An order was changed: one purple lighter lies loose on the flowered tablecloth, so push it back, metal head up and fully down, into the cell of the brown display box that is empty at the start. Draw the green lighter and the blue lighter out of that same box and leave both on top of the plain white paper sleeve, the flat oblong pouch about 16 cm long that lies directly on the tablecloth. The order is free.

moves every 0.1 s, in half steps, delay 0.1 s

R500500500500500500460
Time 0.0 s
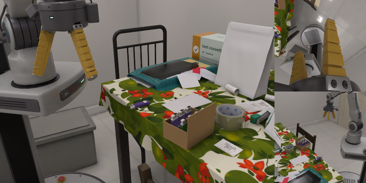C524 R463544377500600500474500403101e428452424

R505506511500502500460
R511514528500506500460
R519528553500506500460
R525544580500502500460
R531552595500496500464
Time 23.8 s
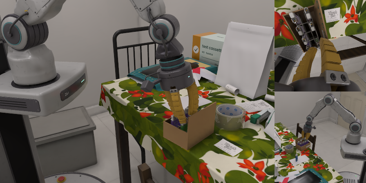C524 R528589400522597491562479424022e473479421

R500516498500500500490
R500510498
hold
hold
hold
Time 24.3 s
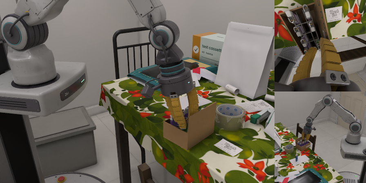C524 R528592400523597491562479424021e475481421

R500500500
hold
hold
R500496500
R500480500
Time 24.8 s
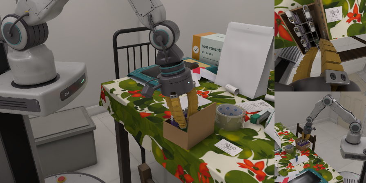C524 R528592400522597491562479424016e475481421

R500462498
R498444499
R499432504
R499422523500496500500
R503422547500490500500
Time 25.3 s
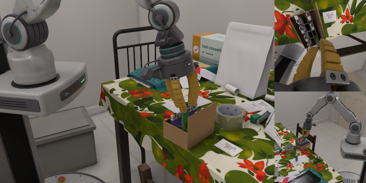C524 R528575402523597491563479425016e468472425

R509450580502486501500
R515486605503482503500
R517510617503480503500
R518518619503482503500
R515524618503482503500
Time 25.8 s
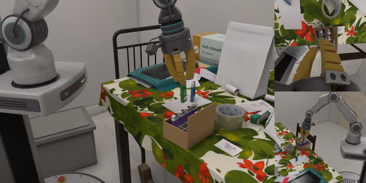C524 R532571430522598497575482436016e468469438

R515530618503482503500
R516540613502484501500
R515546605502486501500
R510544576502490501500
R504538544500492500500
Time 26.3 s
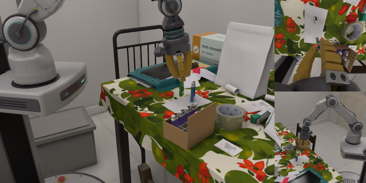C524 R535581456519598502583485446016e474475450

R502522518
R499506506
R498500500500500500500
hold
R500500498
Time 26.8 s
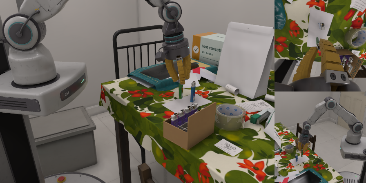C524 R536585460519598502584485448016e477478453

R500506498499492504500
R500516498497484507500
R501524498497488505500
R499528496
R499524496
